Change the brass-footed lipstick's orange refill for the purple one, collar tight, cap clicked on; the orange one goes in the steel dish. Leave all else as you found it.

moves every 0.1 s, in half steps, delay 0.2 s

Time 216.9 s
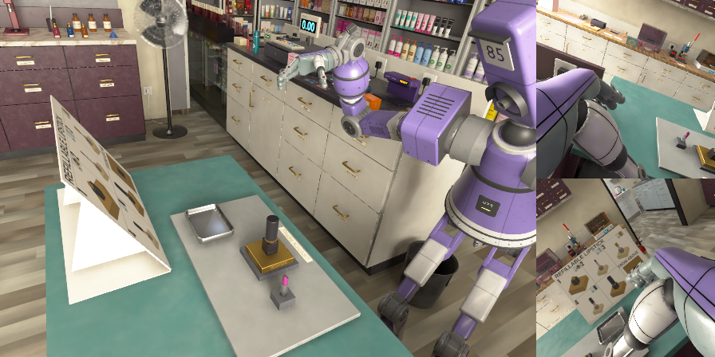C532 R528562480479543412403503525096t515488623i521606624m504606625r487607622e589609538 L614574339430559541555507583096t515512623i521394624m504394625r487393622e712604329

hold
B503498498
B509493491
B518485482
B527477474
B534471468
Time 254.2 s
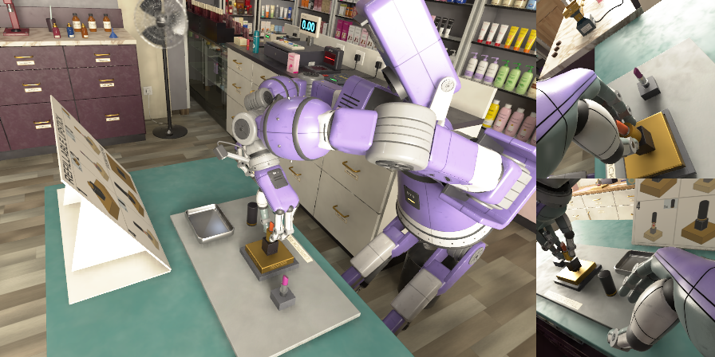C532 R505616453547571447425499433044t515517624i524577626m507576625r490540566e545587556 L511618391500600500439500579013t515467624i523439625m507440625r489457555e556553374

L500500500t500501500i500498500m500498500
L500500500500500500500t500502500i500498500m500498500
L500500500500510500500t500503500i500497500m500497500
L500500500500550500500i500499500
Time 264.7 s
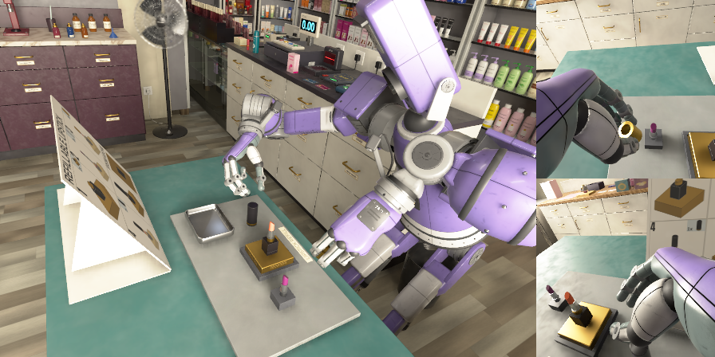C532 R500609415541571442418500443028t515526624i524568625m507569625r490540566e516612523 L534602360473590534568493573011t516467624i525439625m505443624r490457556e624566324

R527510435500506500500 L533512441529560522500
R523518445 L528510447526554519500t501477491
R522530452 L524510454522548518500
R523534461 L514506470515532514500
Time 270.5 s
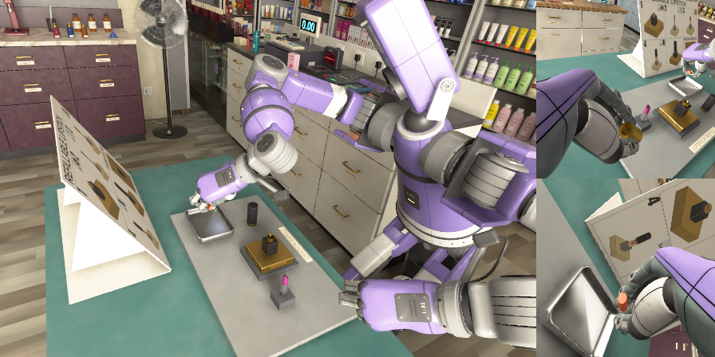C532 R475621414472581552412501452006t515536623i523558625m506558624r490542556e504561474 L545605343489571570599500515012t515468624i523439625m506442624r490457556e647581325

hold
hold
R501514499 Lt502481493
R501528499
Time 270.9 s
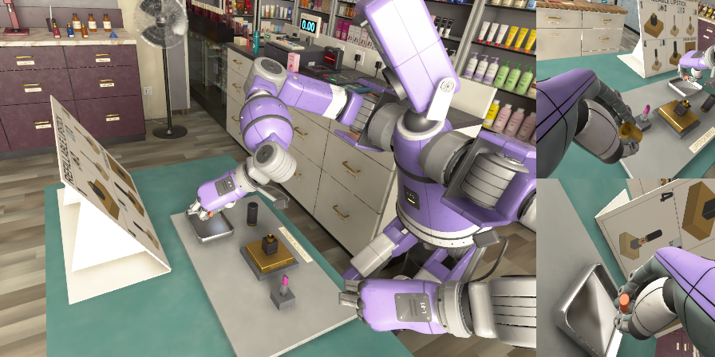C532 R475625414472581551412500452006t514536623i524556624m506558625r490543556e503562473 L545605343489571570599500515012t515468624i523439625m506442624r490457556e647581325

R500534500
R500530500
R500518500
hold
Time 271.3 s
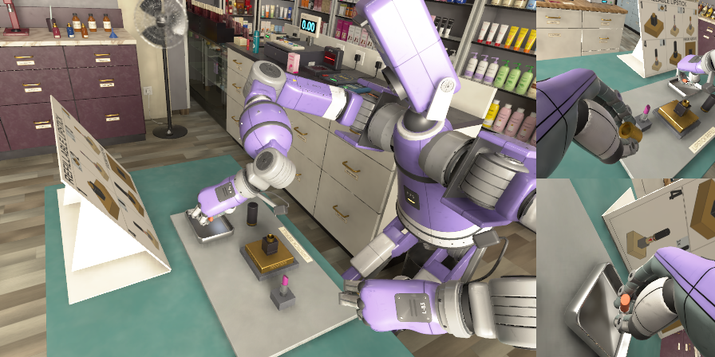C532 R475630414472581551412500452006t514536623i524556624m506558625r490543556e503565472 L545605343489571570599500515012t515467624i523438625m506442624r490457556e647581325

Lt503480493i498512496m499508496
hold
Rt501506499i499497499m500497499
Rt500502500i500499500m500499500
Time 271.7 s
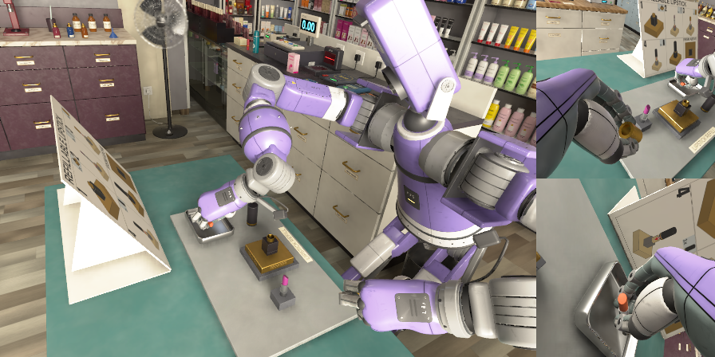C532 R475632414472581551412500452006t514536623i524556624m506558625r490543556e502566472 L545605343489571570599500515012t515467624i523438625m506442624r490457556e647581325

Rt500499500i500501500m500501500
Ri500501500m500502500
Rt500498500i500502500m500502500
Rt500498500i500503500m500503500
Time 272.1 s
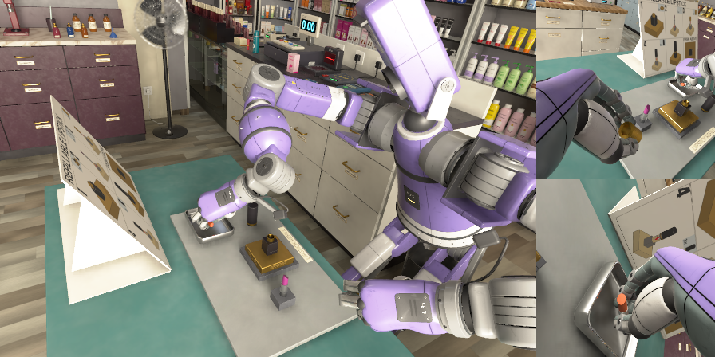C532 R475632414472581551412500452008t514535624i524557625m506558625r490543556e502566472 L545605343489571570599500515012t515467624i523438625m506442624r490457556e647581325

R500496500t500494500i500507500m500506500r500499501
R500476500t501489500i501514500m500511500r500499505
R501448499t501490500i500512500r500497507
R503420497t501493500m500506500r500498507
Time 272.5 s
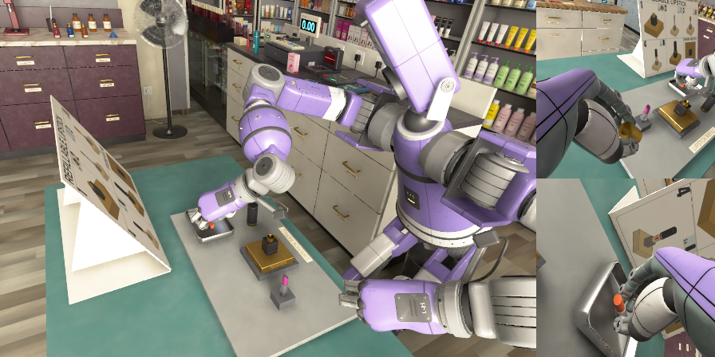C532 R475632414472581551412500452015t514532624i524561625m506562625r490543556e502566472 L545605343489571570599500515012t515467624i523438625m506442624r490457556e647581325

R508404491499498499500i499502501r500499505e514450508
R523408472493492493500i500500501e517450502
R541422453487486488500e515462495
R554454436485482484500r500500501e509482487
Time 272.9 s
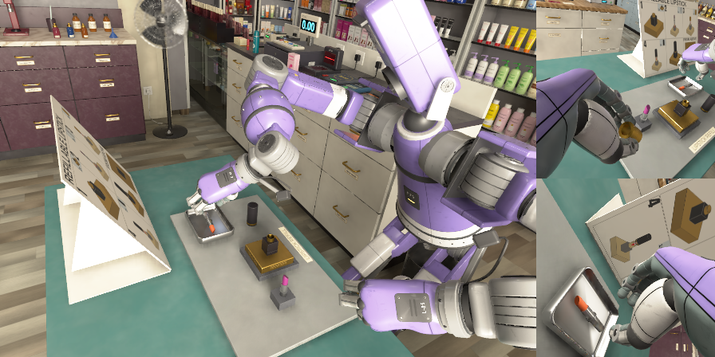C532 R476617413472582551413500451035t515522624i524573625m506572625r490540564e504559474 L545605343489571570599500515012t515467624i523438625m506442624r490457556e647581325

R564478425482478481500e506496476
R568492418478476480500e503504473
R568498421478476480500
R569498420477476478500
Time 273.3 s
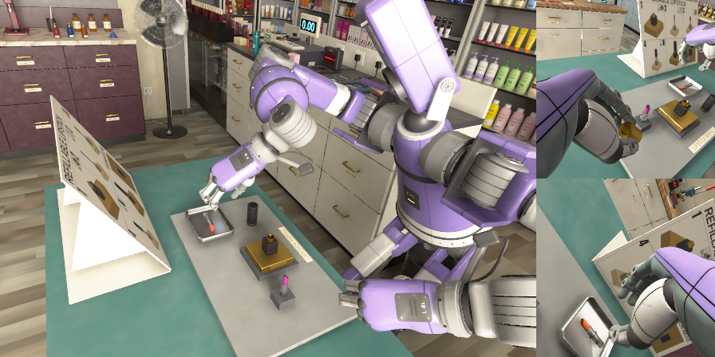C532 R487606400476589538420503440036t515522624i524572626m506572625r490541566e507554471 L545605343489571570599500515012t515467624i523438625m506442624r490457556e647581325

R568500421478478480500
R566500420478478480500e503518467
R566502420479476478500e504518466
R565510421479476478500e502528469
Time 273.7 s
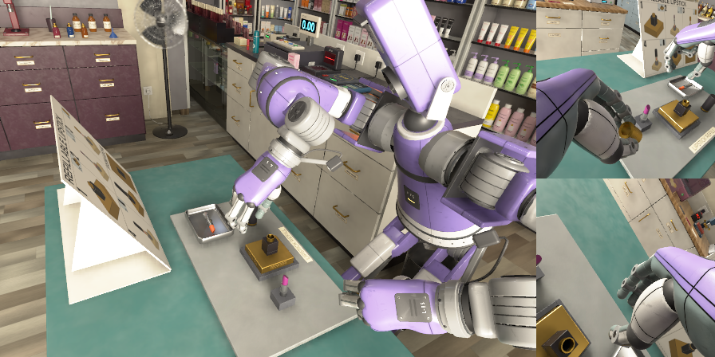C532 R502606383484597519432504427036t515522624i524572626m506572625r490541566e507557465 L545605343489571570599500515012t515467624i523438625m506442624r490457556e647581325

R558520428479478481500e502534466
R538534453485486486500
R519542477
R505532494497498497500
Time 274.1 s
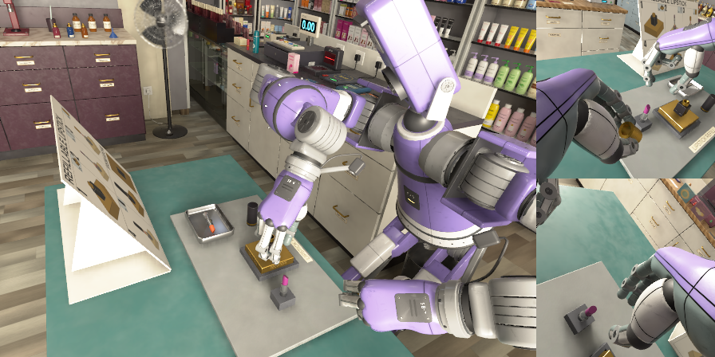C532 R515608366497600504445502416036t515522624i524572626m506572625r490541566e508562457 L545605343489571570599500515012t515467624i523438625m506442624r490457556e647581325

hold
hold
hold
R499514501t500505501i500494500m501495501
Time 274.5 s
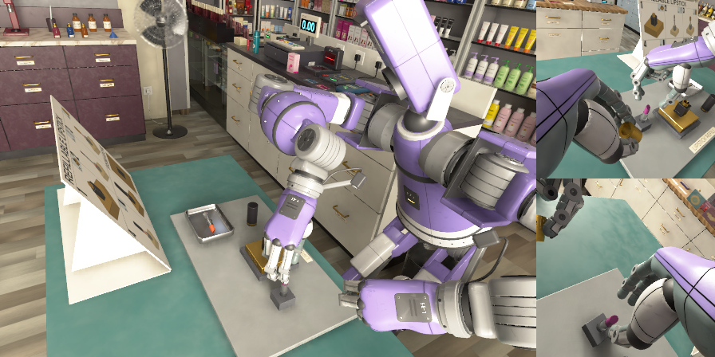C532 R518614362500600500448500415036t515522624i524572626m506572625r490541566e507566456 L545605343489571570599500515012t515467624i523438625m506442624r490457556e647581325

R499530501t500510501i500488500m501490501
R497542500t500511500i500487500m500488500
R497544500t500505499i500496499m500497499
R499542501t500506498i499497499m500496498r500500499e497516500
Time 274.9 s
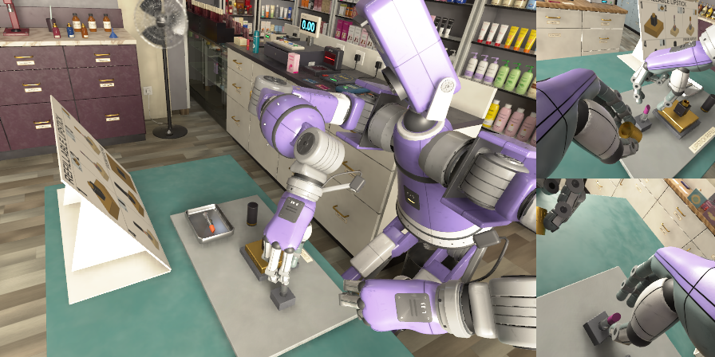C532 R518617363500600500448500414026t515526625i524567626m507567626r490541566e507568456 L545605343489571570599500515012t515467624i523438625m506442624r490457556e647581325

R500534500t500501500i500497500m500497500r500499500
R500518500t500502501
Rt500502501m500497501r500500501
Rt500501500m500499500
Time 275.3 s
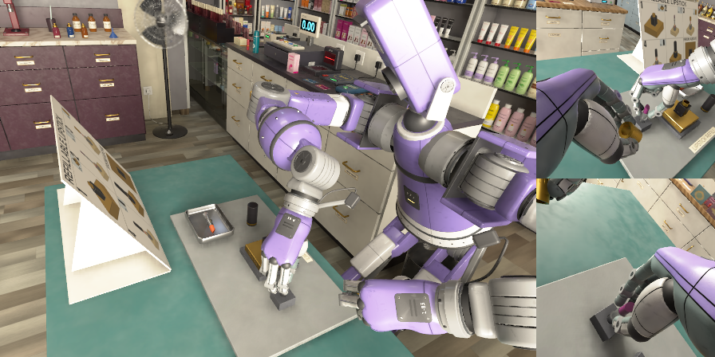C532 R518625363500600500448500415011t515534624i524559625m507560625r490540566e506572456 L545605343489571570599500515012t515467624i523438625m506442624r490457556e647581325

R500500500t500506498i499497499m500497499r500501499
Rt501510497i499494498m499495498r500500497
R500498500t501510497i499494498m499494498
R500484500i499494498r500500497
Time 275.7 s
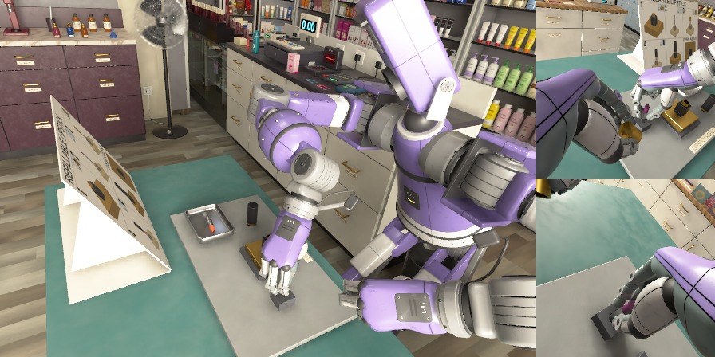C532 R518626363500600500448500415007t515535624i524557625m506558625r490540566e506572456 L545605343489571570599500515012t515467624i523438625m506442624r490457556e647581325

R500464500499500501500m500495498r500500497
R500442500497500503500t500508498i499495499m500497499r500500497
R502428504494500503500t500506498i499496499r500500497
R497422524493500505500t500505498i499497499m500498499r500501497e498458531
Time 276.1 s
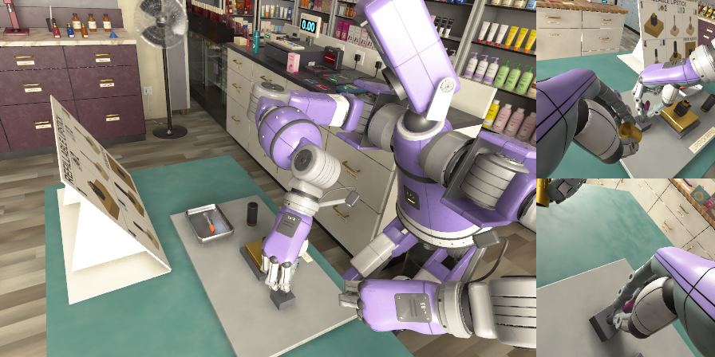C532 R518623363500600500448500415004t515537624i524555625m506556625r490540562e506571456 L545605343489571570599500515012t515467624i523438625m506442624r490457556e647581325

R491432548493500505500t500503499e491460557
R483458574t500502499i499498499m501499499r500501499
R478484591i500499500r500501501
R477498596t500504499
